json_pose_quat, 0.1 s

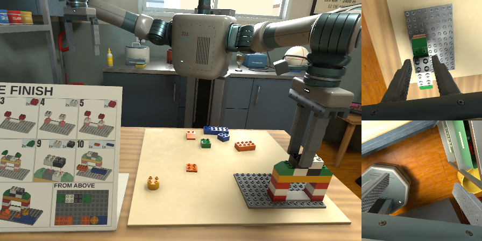R 484 -359 271, 0 0 -100, 0 -100 0, 128. L 674 499 138, 0 1 -100, -87 -49 0, 41. Base. Camera 1198 438 399, -83 -39 -39, -44 90 5
{"right": {"position": [0.484, -0.359, 0.271], "rotation": [0.000, -1.000, 0.000, 0.001], "gripper": 0.128}, "left": {"position": [0.674, 0.499, 0.138], "rotation": [0.002, -0.864, 0.504, 0.002], "gripper": 0.041}, "base": [0.000, 0.000, 0.000]}

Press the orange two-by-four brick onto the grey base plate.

{"right": {"rotation": [0.000, -1.000, 0.000, 0.000]}, "left": {"position": [0.660, 0.491, 0.165], "rotation": [0.002, -0.868, 0.496, 0.002], "gripper": 0.047}}
